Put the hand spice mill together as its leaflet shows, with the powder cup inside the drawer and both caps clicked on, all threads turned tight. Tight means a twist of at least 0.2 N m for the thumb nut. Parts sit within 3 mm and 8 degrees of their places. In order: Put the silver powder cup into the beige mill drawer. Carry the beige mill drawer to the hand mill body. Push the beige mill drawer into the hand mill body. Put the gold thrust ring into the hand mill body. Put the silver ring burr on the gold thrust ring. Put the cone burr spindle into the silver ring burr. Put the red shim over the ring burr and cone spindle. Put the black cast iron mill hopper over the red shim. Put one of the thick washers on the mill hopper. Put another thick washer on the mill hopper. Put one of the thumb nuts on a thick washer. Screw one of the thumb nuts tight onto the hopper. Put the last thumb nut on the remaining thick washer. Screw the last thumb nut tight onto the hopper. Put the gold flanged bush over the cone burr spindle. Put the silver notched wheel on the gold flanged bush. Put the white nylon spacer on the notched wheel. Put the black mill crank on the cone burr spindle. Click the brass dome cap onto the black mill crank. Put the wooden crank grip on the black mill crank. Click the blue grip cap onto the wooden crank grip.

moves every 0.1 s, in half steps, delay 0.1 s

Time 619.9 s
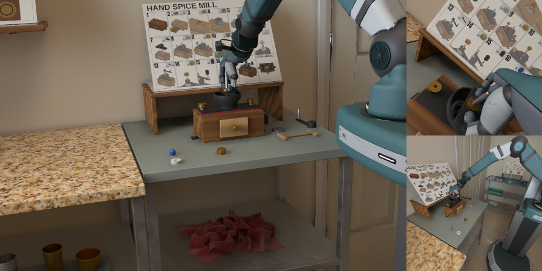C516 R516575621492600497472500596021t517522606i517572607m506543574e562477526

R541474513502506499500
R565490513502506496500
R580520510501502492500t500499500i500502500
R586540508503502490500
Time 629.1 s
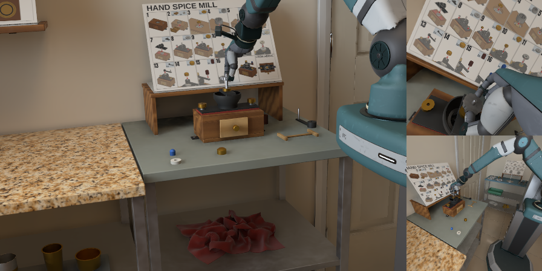C516 R516569621479598497488500599020t516523607i517570607m506545562e563474524

R500520500505476482500
R500518500502482486500
R500512500
R499506498
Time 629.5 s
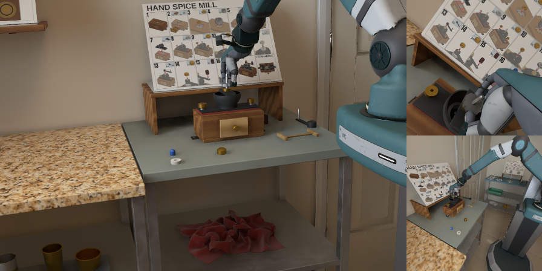C516 R517572621490600497474500596020t516523607i517570607m506545562e562475525

R499506498500500500500
hold
hold
hold
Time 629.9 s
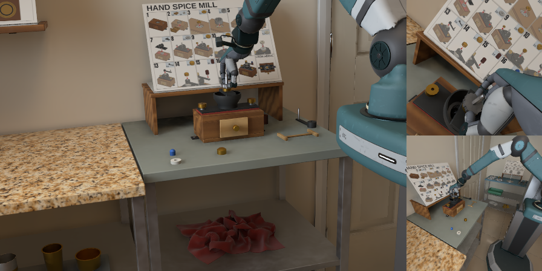C516 R517573621491600498473500596020t516523607i517570607m506545562e562476526

Rt500502499i500497499
Rt501500500i500499500
Rt500498500i500502500
Rt498495501i499504500
Rt498494501i499506500m500499503
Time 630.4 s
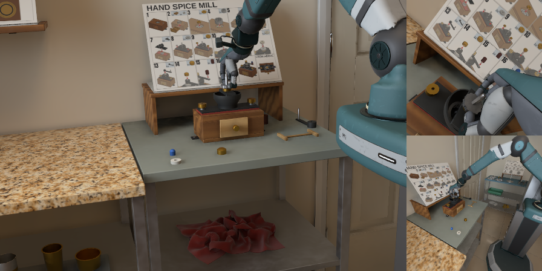C516 R517573621491600497473500596024t516520607i517573607m506545562e562476526

Rt499496500m500498507
Ri500502500m500498507
Rt501500499m500499507
Rm500500505
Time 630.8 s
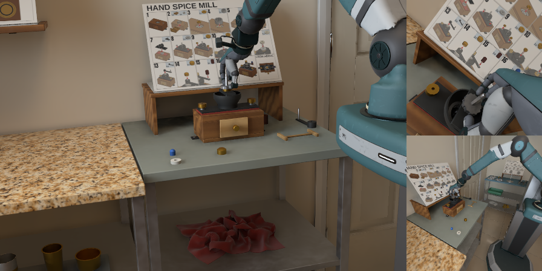C516 R517573621491600497473500596029t515516607i516577607m506543569e562476526

hold
Rm500501502
hold
Rm500500501
R507486503
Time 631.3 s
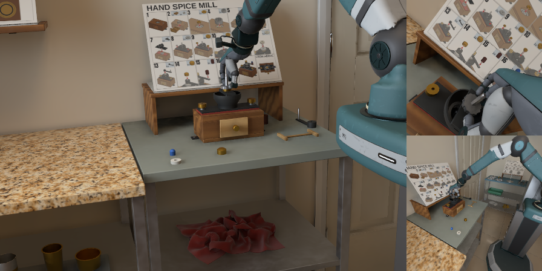C516 R517573621491600497473500596029t516517607i516577607m506544574e562476526

R519464509500504500500
R504448502500502500500
R464446484500494500500
R438472458500488500500
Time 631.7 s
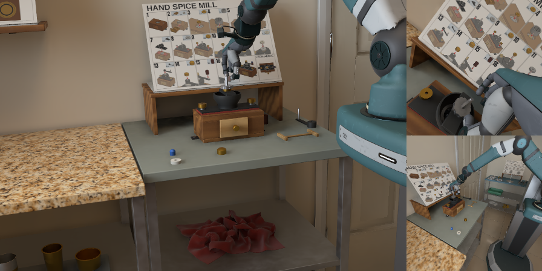C516 R515564621491600497472500596028t516517607i516577607m506543574e563472523

R438514433500488500500
R448546419498488501500
R450556415498488501500
R449560414498488501500
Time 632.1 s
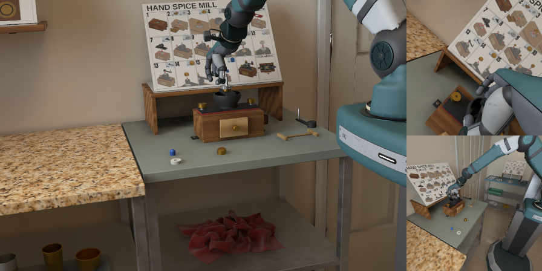C516 R504571605491599496464500593028t516517607i516577607m506543574e558470518

R449560414500488503500
R451560412500488503500
R452558414498486501500
R452558414498486501500
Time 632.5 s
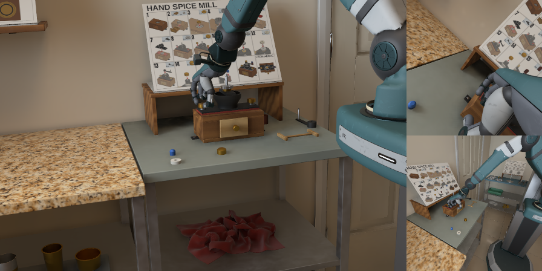C516 R494583587490599495455500589028t516517607i516577607m506543574e553470514

R451560412498486501500
R452560414498484501500
R454558417498484501500
R462552429498488501500
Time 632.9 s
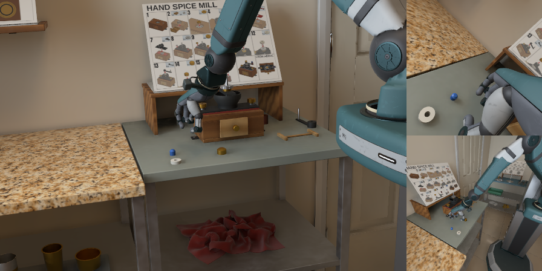C516 R485596570490599493445500584028t516517607i516577607m506543574e545474512

R469538446500490503500
R478526462
R485518472498496501500
R489512481500496500500
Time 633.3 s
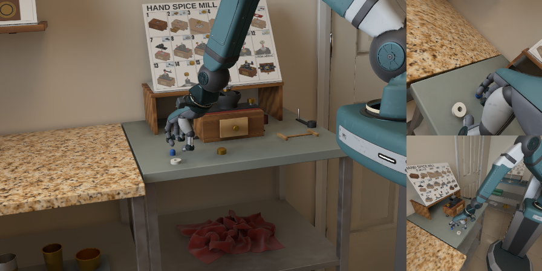C516 R480602561489599492441500581028t516517607i516577607m506543574e540476511

R493506490
hold
hold
hold
R499518498t500502500i500498500
